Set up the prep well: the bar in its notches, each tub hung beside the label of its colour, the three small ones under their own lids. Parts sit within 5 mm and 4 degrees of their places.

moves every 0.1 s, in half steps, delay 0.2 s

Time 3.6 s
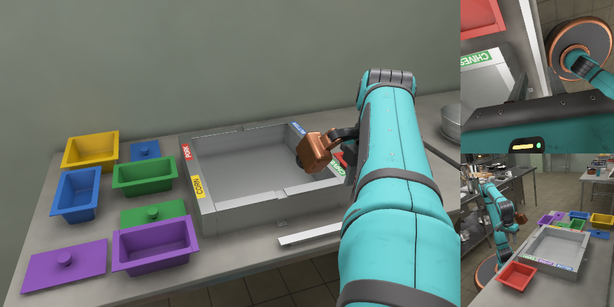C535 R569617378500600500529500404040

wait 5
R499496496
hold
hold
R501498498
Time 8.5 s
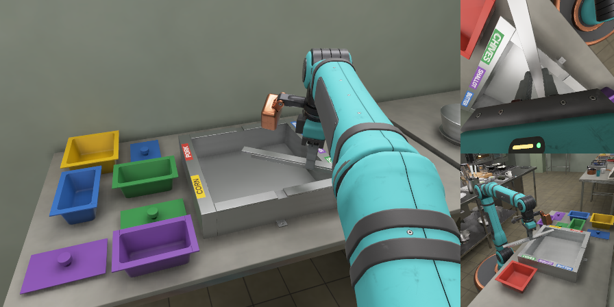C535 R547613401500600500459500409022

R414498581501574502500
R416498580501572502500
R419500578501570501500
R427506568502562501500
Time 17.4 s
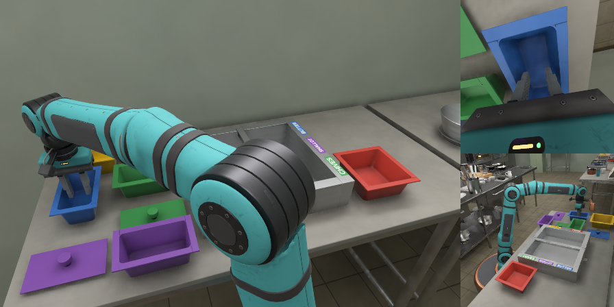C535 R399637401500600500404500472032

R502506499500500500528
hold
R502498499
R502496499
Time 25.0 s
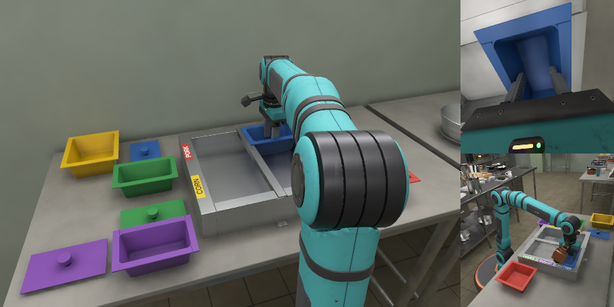C535 R532634461500600500472500596049

hold
R500500500502500501490
R500500500502500501490
R501498498502500501493
hold
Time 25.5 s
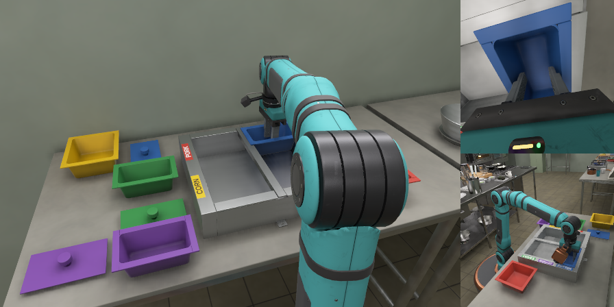C535 R532634461500600500472500596039

R499496496500500500500
hold
hold
hold
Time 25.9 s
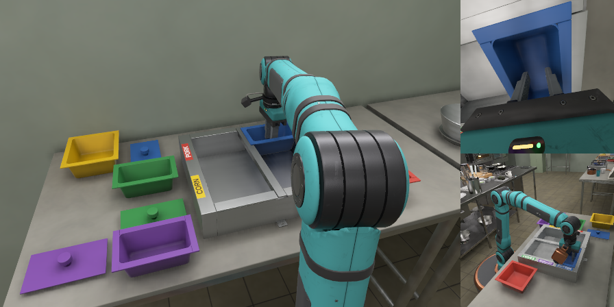C535 R532634461500600500472500596032

R499484498
R499466498
R499434498
R501410496500498500500
R511400491500492500500
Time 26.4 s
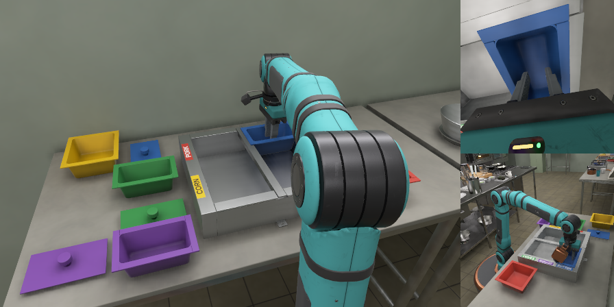C535 R532633461500600500472500596032

R526406483500484500540
R547428471500470500540
R566454461500458500540
R586478450500446500526
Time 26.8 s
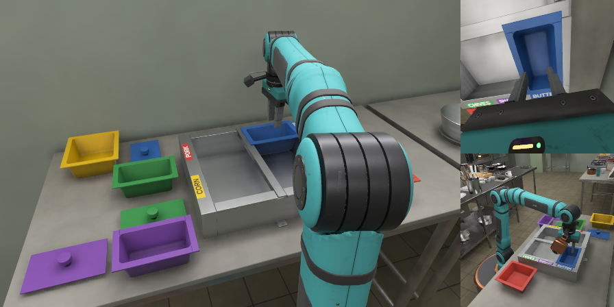C535 R534616459500600500466500594049

R599492440500438500500
R606498436501432498500
R610500436501430498500
R610502435501430498500
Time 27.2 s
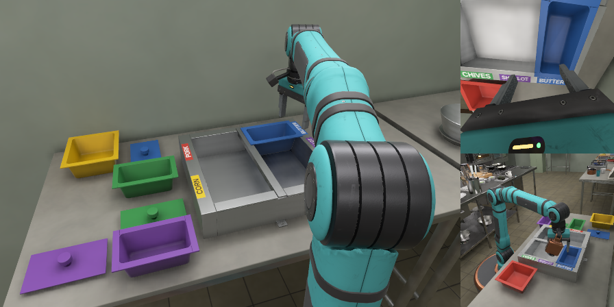C535 R549612451499600500438499579086

R609502435500430500500
R608502434499430498500
R608502435501430497500
R608502434501430497500
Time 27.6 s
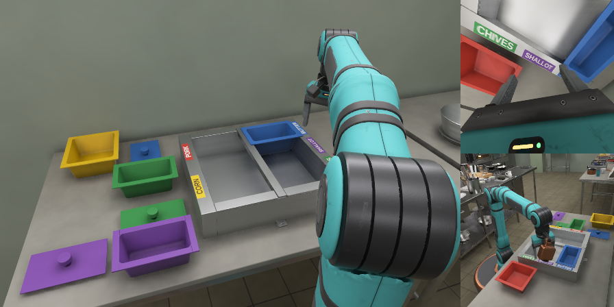C535 R568613441499600500412499547086

R609502435501432497500
R604506437500434498500
R597512441500438498500
R580528451500448500500
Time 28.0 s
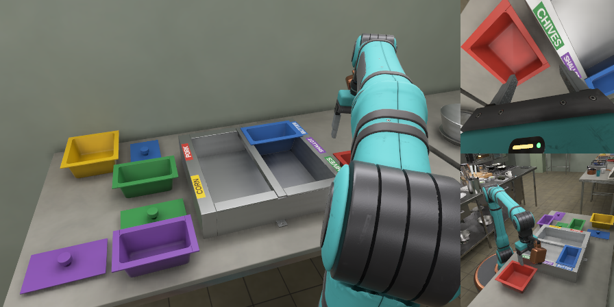C535 R586614430499600500400499508086

R560544464500462500500
R536554477500478500500
R517550487500488498500
R506538493
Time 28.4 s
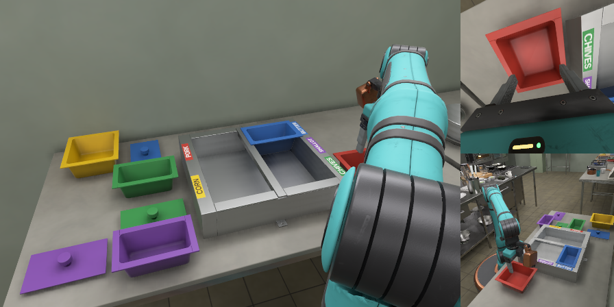C535 R599619423499600500402499479086

R501526496
R499516498
R499510498
hold
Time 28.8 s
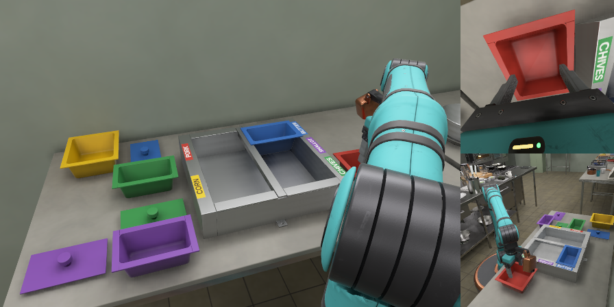C535 R601626422500600500403500475086

hold
hold
hold
R498508500
R498522500
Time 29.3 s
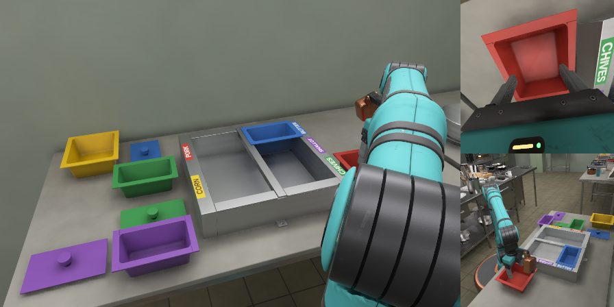C535 R601627422500600500403500476086

R498540500
R498550500
R498548500
R499540498
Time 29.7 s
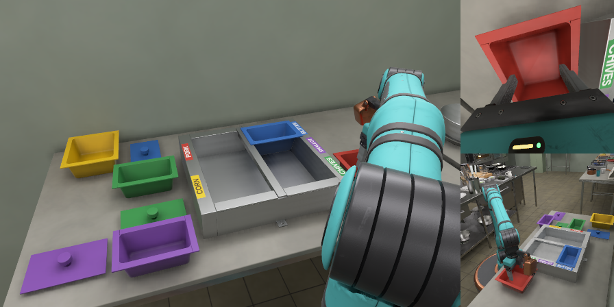C535 R601631422500600500403500476086

R499526498
R499518496
R499510498
R499506498500500500524
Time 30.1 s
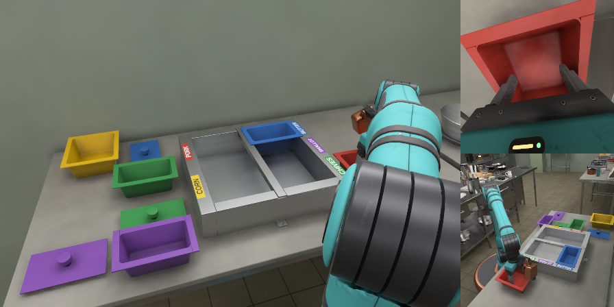C535 R601639422500600500403500476086

hold
R499498498
hold
hold
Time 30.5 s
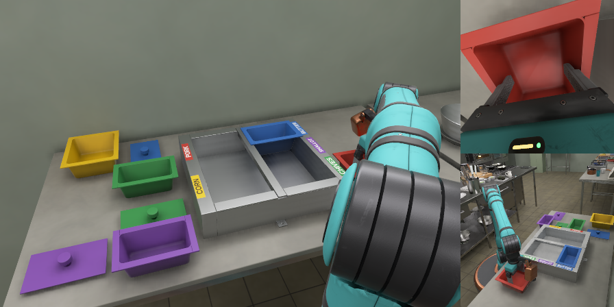C535 R601640422499600500403500476103

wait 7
R499480498
R499460498
R499428498
R499400498
R494374499500498500500
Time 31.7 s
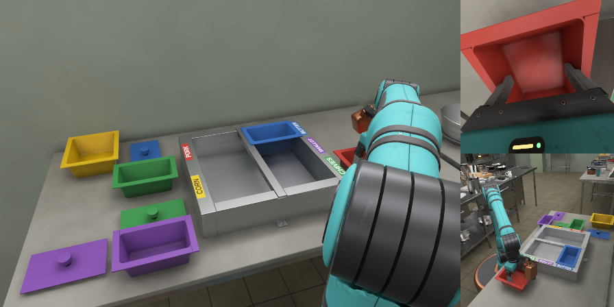C535 R601638422500600500403500476103

R485364500500494500500
R466380504500486500500
R440406507500476500500
R407442513500462500500
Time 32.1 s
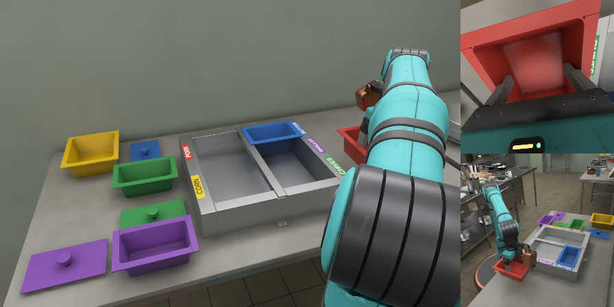C535 R599617422500600500404500474103

R378470519500450500500
R358488524500442500500
R345496527500436500500
R339496527500434500500
